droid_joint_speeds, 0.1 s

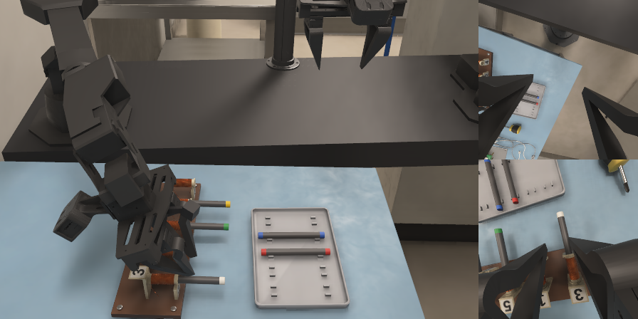R joints 20 34 71 23 67 106, 544 -218 59, 3 40 -92, 100 -7 0, 30. L joints 63 34 38 1 108 64, 288 21 214, -1 -1 -100, -2 100 -1, 66. Camera 972 -167 529, -81 3 -59, 4 100 0

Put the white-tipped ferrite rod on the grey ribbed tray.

[0.00, 0.01, 0.00, 0.01, -0.01, 0.04, 0.54, 0.00, 0.00, 0.00, 0.00, 0.00, 0.00, 0.00]
